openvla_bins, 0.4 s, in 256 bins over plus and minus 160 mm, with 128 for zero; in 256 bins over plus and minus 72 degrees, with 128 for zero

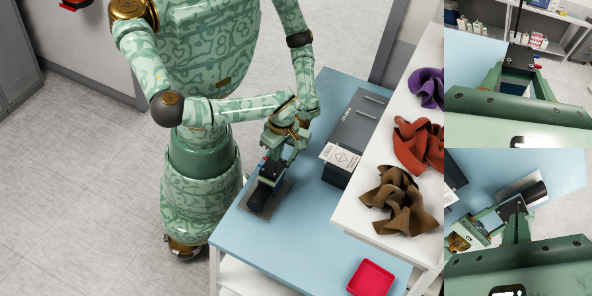R 155 21 1399, -1 63 77, -70 55 -46, 3. L 175 35 1517, -49 81 -33, -86 -40 31, 56. Base. Camera 1296, 1 -63 -77

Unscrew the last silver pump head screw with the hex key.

129 115 138 127 181 195 0 128 128 128 128 128 128 106 128 128 128
